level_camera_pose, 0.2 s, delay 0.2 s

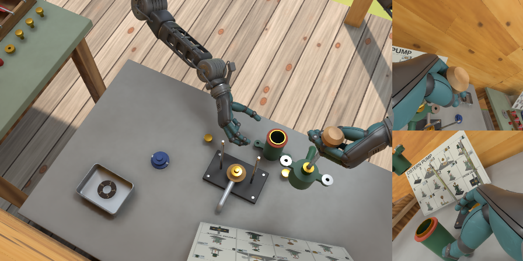R 139 1071 527, 82 39 -42, -45 -2 -89, 74, tips 15 2 124, 24 91 126, 7 91 125, -10 41 66. L 225 740 349, -81 32 49, 45 -19 87, 0, tips 15 -54 119, 23 -47 123, 5 -36 117, -10 -44 56. Base. Camera 1174, -2 90 44, 100 3 0
R535768382582539458455498411074t500500500i500500500m500500500r500500500 L556685337419532549545481587000t500500500i500500500m500500500r500500500 B500500500

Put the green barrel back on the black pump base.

R535768383587517454453499412074 L556684337419533549545481587000t515470476i494523485m499506494
